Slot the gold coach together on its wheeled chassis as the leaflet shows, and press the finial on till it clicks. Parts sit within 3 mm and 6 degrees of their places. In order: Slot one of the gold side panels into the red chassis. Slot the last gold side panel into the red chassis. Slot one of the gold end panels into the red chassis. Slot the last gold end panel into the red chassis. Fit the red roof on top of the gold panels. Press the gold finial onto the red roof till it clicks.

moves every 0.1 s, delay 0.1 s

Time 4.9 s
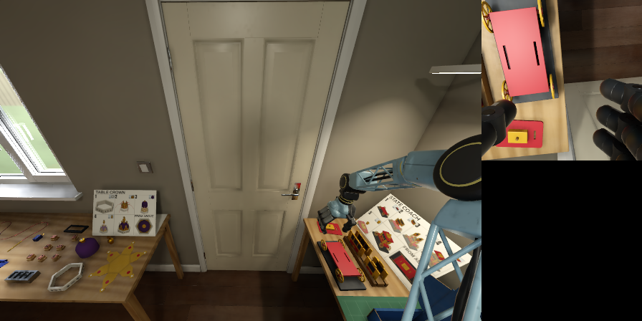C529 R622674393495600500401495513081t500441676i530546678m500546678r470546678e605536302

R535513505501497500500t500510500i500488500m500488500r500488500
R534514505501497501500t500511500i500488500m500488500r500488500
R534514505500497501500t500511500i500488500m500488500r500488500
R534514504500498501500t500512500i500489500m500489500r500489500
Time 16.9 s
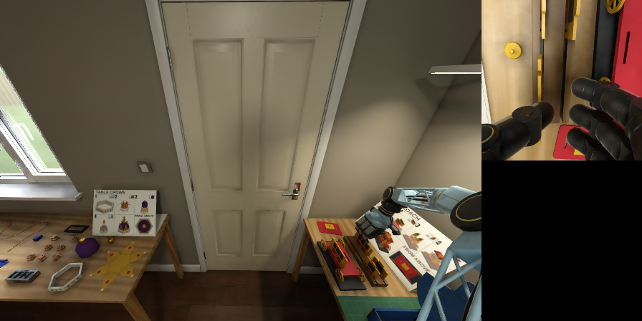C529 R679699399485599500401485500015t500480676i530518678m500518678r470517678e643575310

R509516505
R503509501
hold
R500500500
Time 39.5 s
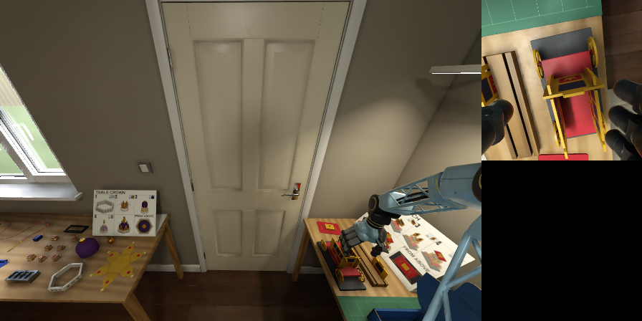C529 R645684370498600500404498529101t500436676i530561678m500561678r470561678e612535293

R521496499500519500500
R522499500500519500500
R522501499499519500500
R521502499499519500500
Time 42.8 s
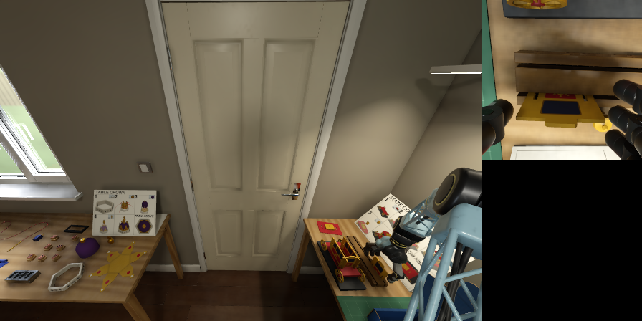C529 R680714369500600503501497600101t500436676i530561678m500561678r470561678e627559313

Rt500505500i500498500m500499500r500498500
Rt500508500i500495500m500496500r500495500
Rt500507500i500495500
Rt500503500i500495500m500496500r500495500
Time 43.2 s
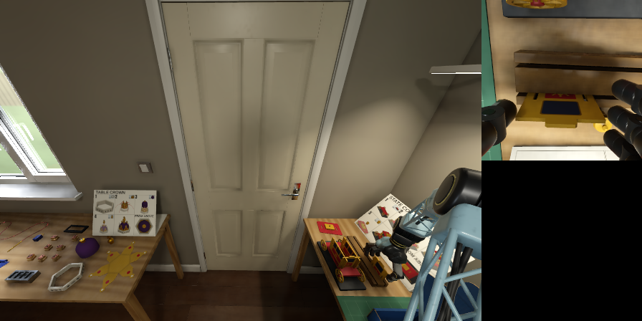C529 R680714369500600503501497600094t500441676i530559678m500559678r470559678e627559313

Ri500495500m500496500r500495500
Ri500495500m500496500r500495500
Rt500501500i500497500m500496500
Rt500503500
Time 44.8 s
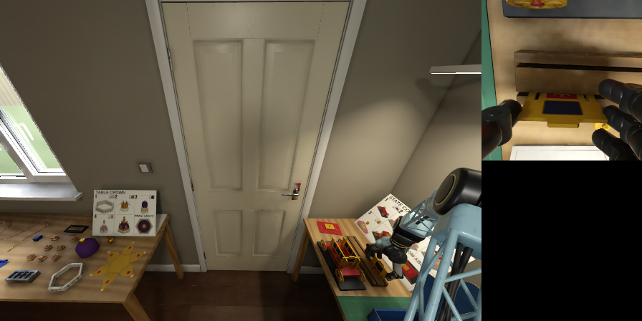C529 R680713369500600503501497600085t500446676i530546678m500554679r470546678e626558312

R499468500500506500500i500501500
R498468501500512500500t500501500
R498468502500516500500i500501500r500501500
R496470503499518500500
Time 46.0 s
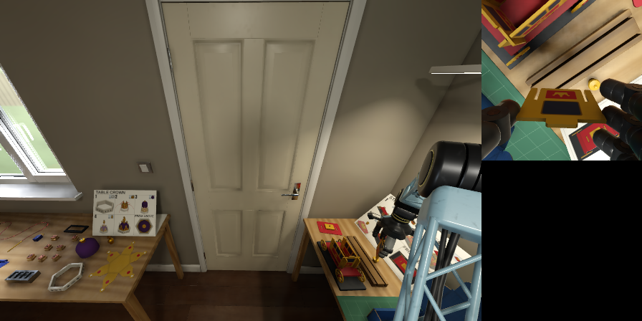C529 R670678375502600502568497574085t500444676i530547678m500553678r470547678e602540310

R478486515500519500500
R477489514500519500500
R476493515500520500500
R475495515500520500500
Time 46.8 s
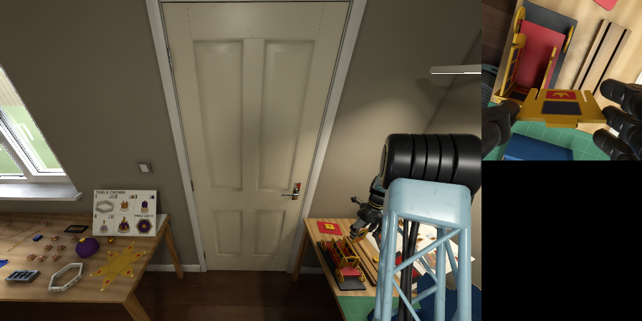C529 R651673386503600501596497528085t500444676i530548678m500553678r470547678e586538315

R473508516500517500500
R473511516500515500500
R479513513500509500500
R486513508
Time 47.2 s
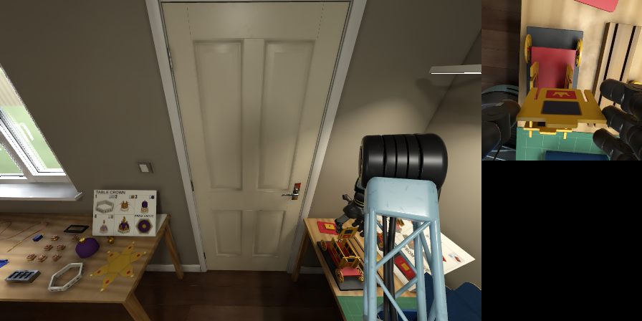C529 R640677393503600500600497505085t500444676i530548678m500553678r470547678e578540320

R494508503
R498503501500500500500
hold
hold
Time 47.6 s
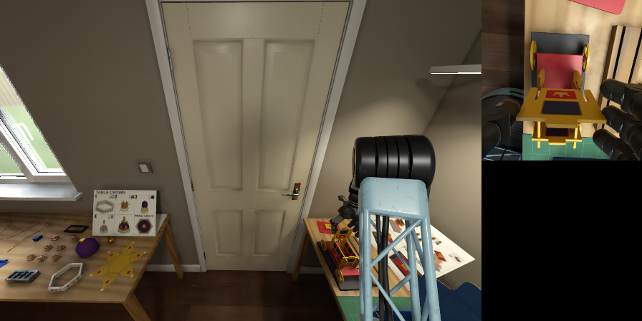C529 R637680394503600500600497504085t500444676i530548678m500553678r470547678e577542323

hold
R501501499500501501500
R501502498501501502500
R501503499
R500504499500500501500
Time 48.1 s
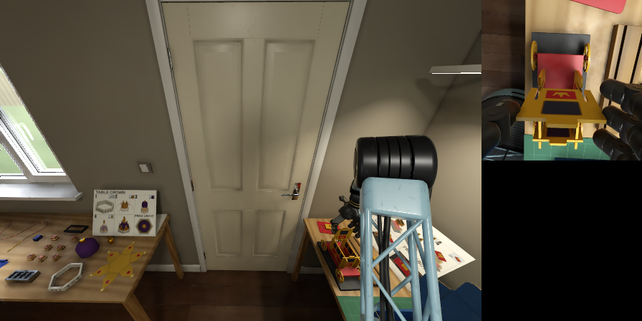C529 R637681394501600501600499503085t500444676i530548678m500553678r470547678e578542323

R499506500
R500508500
R500513499
R500518499
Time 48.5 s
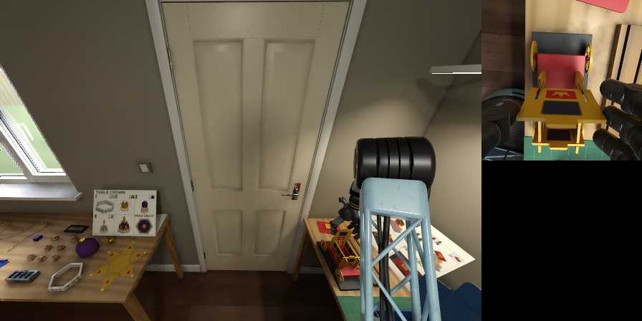C529 R637684394501600500600499503085t500444676i530548678m500553678r470547678e579544325

R500519500
R501517500
R500514499
R500512500
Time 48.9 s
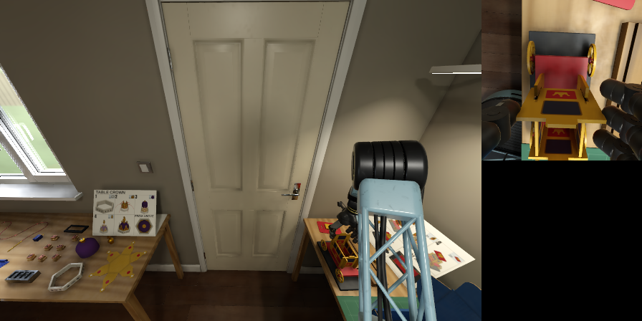C529 R637692394501600500600499503085t500444676i530548678m500553678r470547678e581547327

R500514500
R500516500
R500517500
R500515500
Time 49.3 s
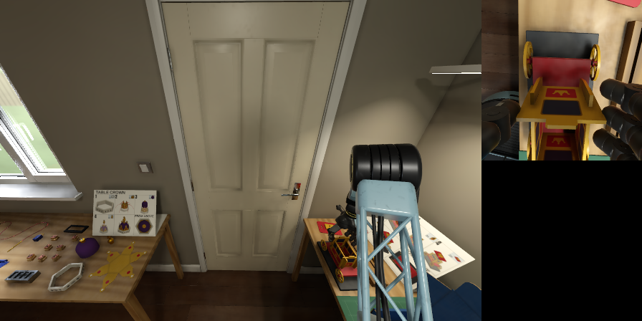C529 R637697394501600500600499503085t500444676i530548678m500553678r470547678e582549329

R500512499
R500508500
R500503500
hold
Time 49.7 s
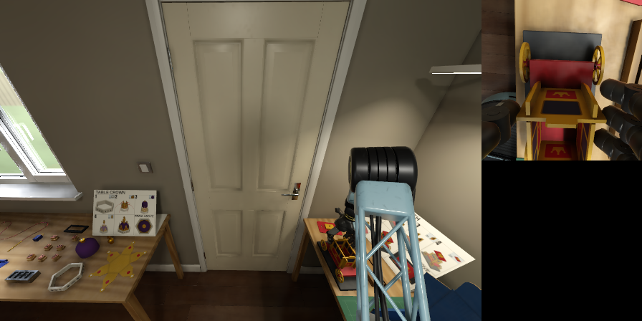C529 R637702394501600500600499503085t500444676i530548678m500553678r470547678e583552332

hold
Rt500501500m500498500
Rt500501500m500499500
Rt500499500m500501500
Ri500501500m500501500r500501500
Rt500498500i500502500m500501500r500502500
Rt500498500i500503500m500502500r500503500
Rt500495500i500506500m500505500r500506500
Rt500492500i500512500m500508500r500512500
Ri500511500r500511500
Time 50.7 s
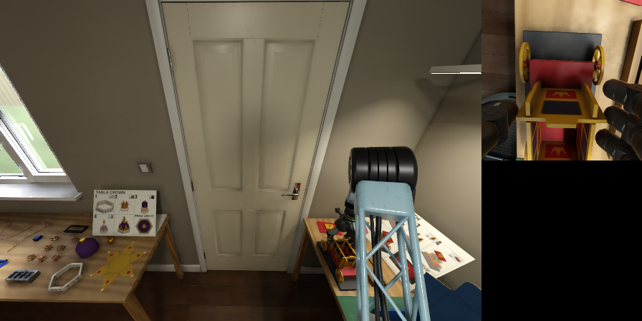C529 R637702394501600500600499503093t500441676i530552678m500557678r470552678e583552332

Rt500496500m500503500
Rt500499500
hold
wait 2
R500488500
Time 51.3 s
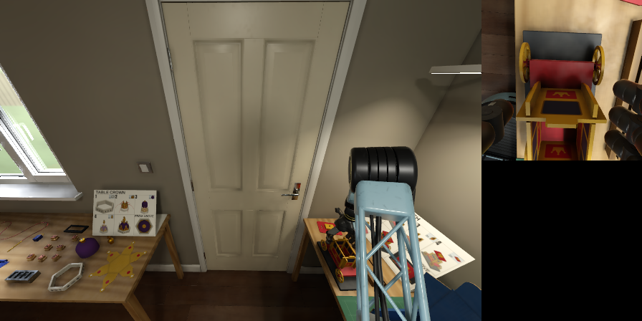C529 R637702394501600500600499503102t500436676i530561678m500561678r470561678e583552332

R500475501500499500500t500503500i500498500m500498500r500498500
R501466504500495500500t500507500i500494500m500495500r500495500e491486488
R502468508500490500500t500510500i500491500m500492500r500491500
R505477517500485500500t500510500i500489500m500490500r500489500
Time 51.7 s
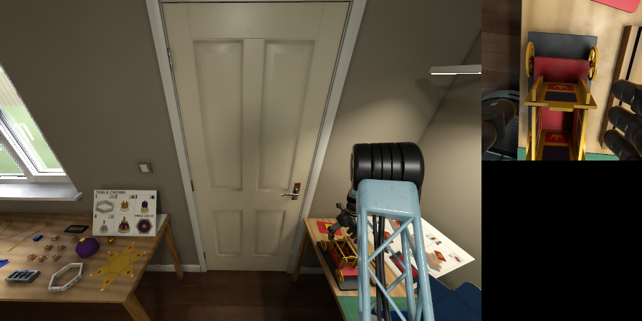C529 R638690396501600501599499510092t500442676i530556678m500557678r470556678e580547327

R508487523500482500500t500508500i500489500m500489500r500489500
R510497528500480500500i500489500m500488500r500489500
R510504529500480499500t500506500i500489500m500488500r500489500
R510508528500480499500t500508500i500495500m500495500r500495500
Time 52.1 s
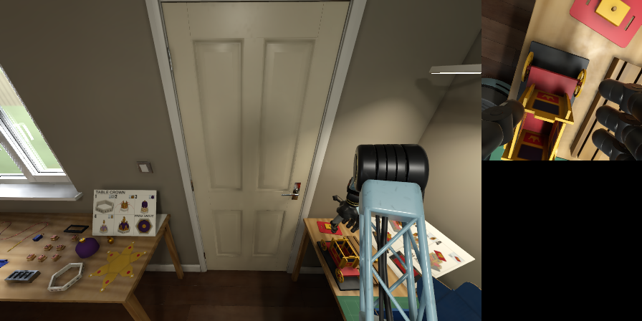C529 R641687405501600501594499533073t500449676i530544678m500545678r470545678e584549329

R509510528500480500500t500510500i500495500m500495500r500495500
R509512527501480500500t500501500i500499500m500498500r500499500
R509514526501480500500t500504499i500496500m500495500r500496500
R508515525501481500500t500503500i500498500m500498500r500498500
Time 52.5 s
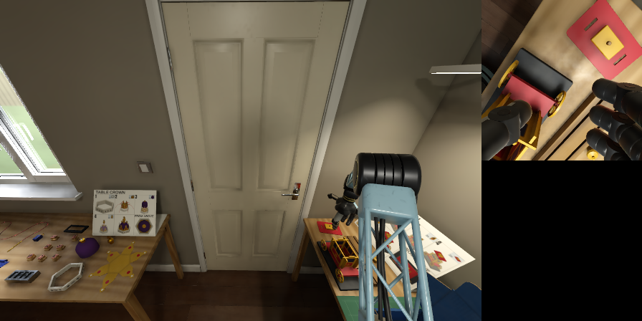C529 R645691416501600501581498559061t500455676i530540678m500540678r470540678e590557334

R508516525501481500500t500502500i500499500r500499500
R508517525501480500500t500506499i500498499m500497499r500497499
R508518524501480499500t500503500i500499500m500499500r500499500
R508519522501480499500t500503500i500498500m500498500r500498500
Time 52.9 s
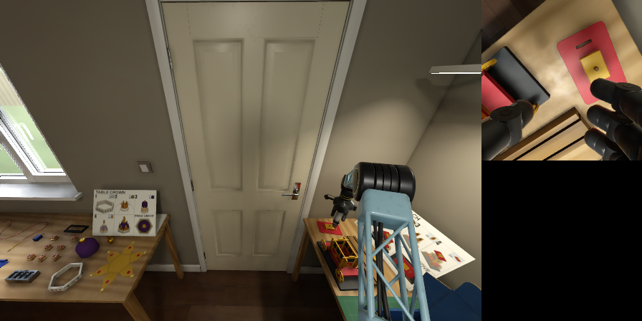C529 R648698428501600502557498582053t500460676i530537678m500536678r470537678e598570341

R507520521501480500500t500500501i500501500m500501500r500501500
R507522520501480500500i500501500m500501500r500501500
R506524520501481500500
R506526518501483500500
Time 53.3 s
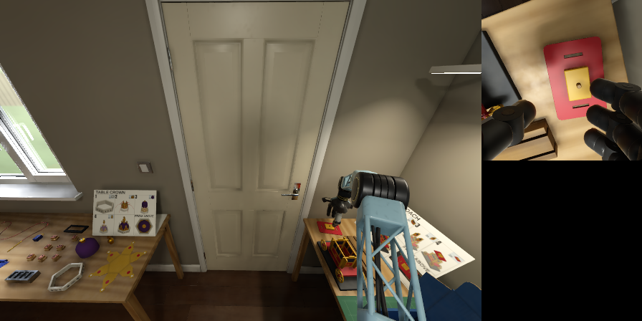C529 R651706436501600503535497594053t500460676i530537678m500537678r470537678e603579344

R505528516502485500500t500500499
R504526510502490500500
R502520505
R501510502
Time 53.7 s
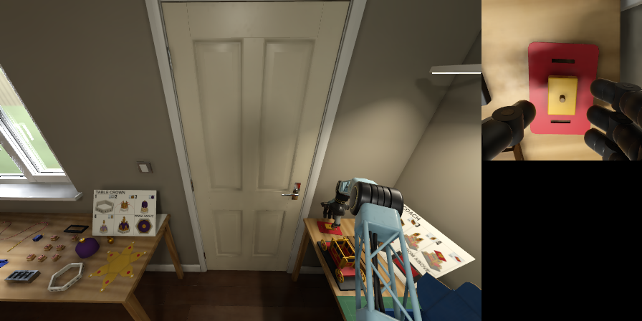C529 R653718441500600504517496598053t500460676i530537678m500537678r470537678e608593349

hold
hold
hold
R500506500500499499500
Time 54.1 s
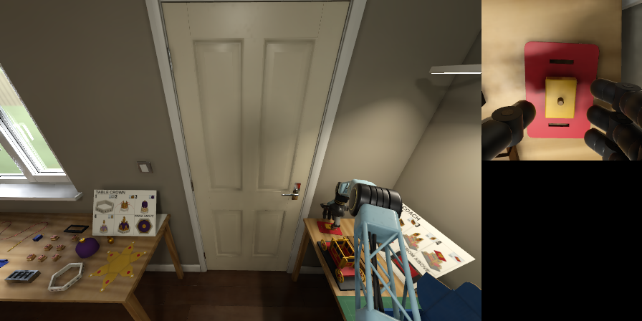C529 R653719442500600504517496598054t500460675i530537678m500537678r470537678e608594349

R501512500
R501517500
R502517500
R501515500
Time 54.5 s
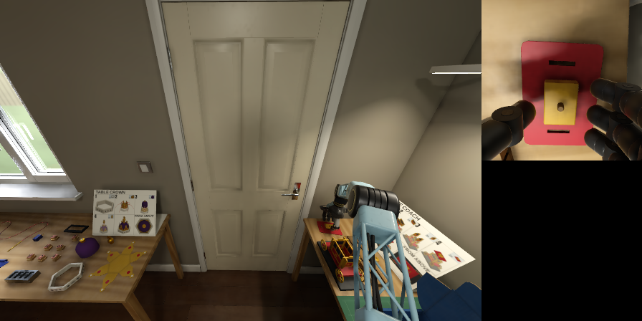C529 R654725442501600504516496599054t500460675i530537678m500537678r470537678e609598350

R500513500
R499508500
hold
hold
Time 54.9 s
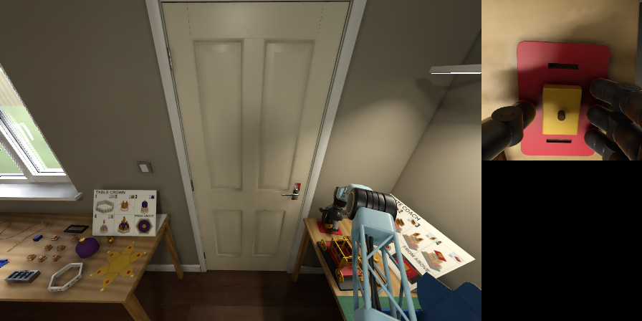C529 R654728442501600504516496599054t500460675i530537678m500537678r470537678e609600351

Rt500502500i500497500m500497500r500497500
Rt500506500i500494500m500493500r500493500
Rt500509500i500491500m500490500r500490500
Rt500511500i500491500m500495500r500496500
Rt500505500i500496500m500495500r500496500
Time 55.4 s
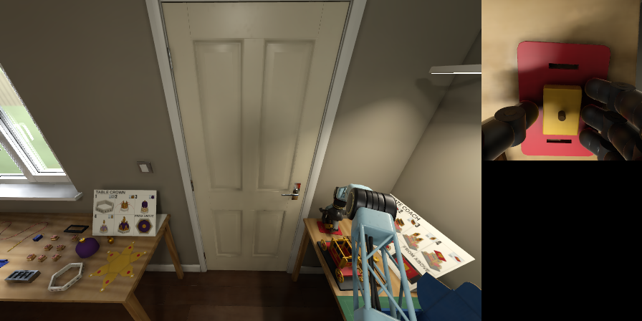C529 R654728442501600504516496599040t500466675i530529678m500530678r470530678e609600351

Rt500504500i500501500m500501500r500496500
Rt500501500i500499500m500499500r500499500
Rt500507498i500495499m500496499r500497499
Rt500513496i500493498m500493498r500495498
Rt500514496i500493498m500493498r500494498
Ri500493498m500493498r500493498
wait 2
R500488500500502500500
R500475499500505500500
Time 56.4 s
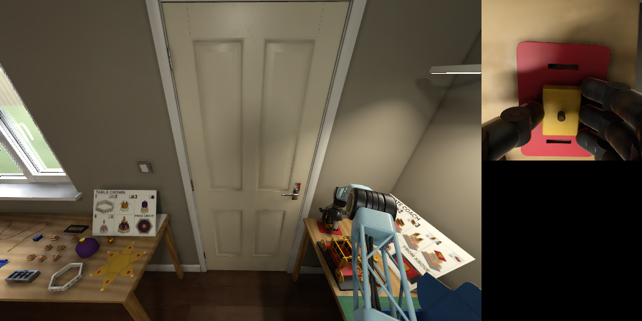C529 R653728442500600504517496599035t500470675i530528677m500528678r470528677e609599351

R500463498501511499500
R499462495500516500500
R498463492500518500500
R497465489500519500500
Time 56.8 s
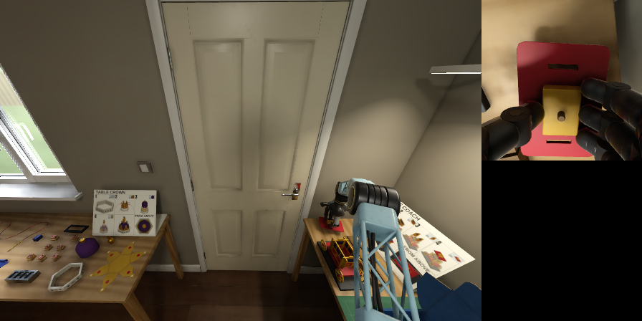C529 R653715441501600504530496595035t500470675i530528677m500528678r470528677e606591349

R496466485500519500500
R495468482499519500500
R495471478499519500500
R493473475499519500500
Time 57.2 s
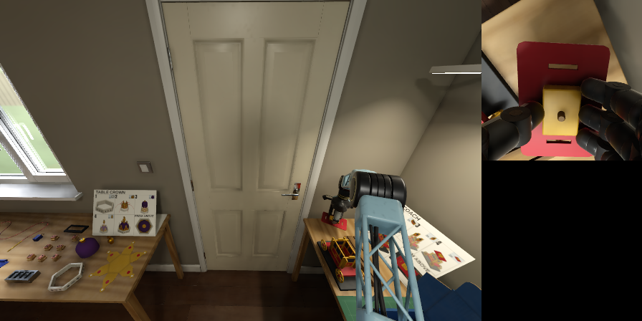C529 R651700434503600504558496581035t500470675i530528677m500528678r470528677e599574343

R492476472500519501500
R492479470500519501500
R492482469499519500500
R491485468499519500500
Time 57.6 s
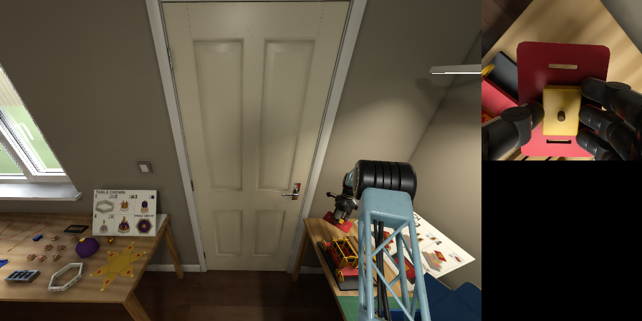C529 R648691422503600504578496562035t500470675i530528677m500528678r470528677e592560336

R491488466499519500500
R491490465499519500500
R491492465499519501500
R490495465499519501500
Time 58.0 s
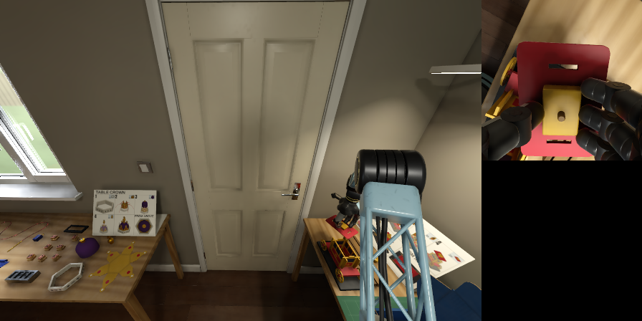C529 R645687410504600502591496541035t500470675i530528677m500528678r470528677e587553331

R492497464499519500500
R490499464499518500500
R489503463499515500500
R491506463499512500500
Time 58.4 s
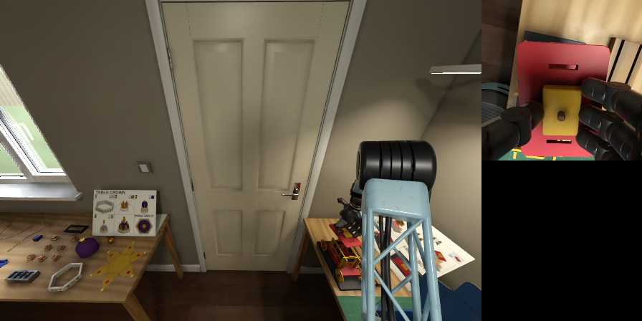C529 R641686393503600501599496512035t500470675i530528677m500528678r470528677e580543323

R493508472500507500500
R495508483
R498506493
hold
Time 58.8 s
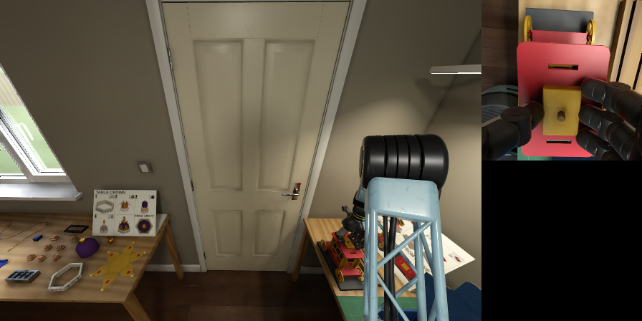C529 R638689383504600501600496504035t500470675i530528677m500528678r470528677e579541321

R500500499
hold
hold
hold
R500503500500500501500
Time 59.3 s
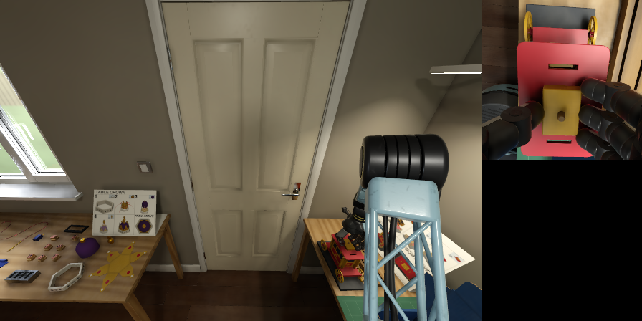C529 R638689382504600501600496504035t500470675i530528677m500528678r470528677e579541321

R499506500
R499507500
R499504500
R500502501
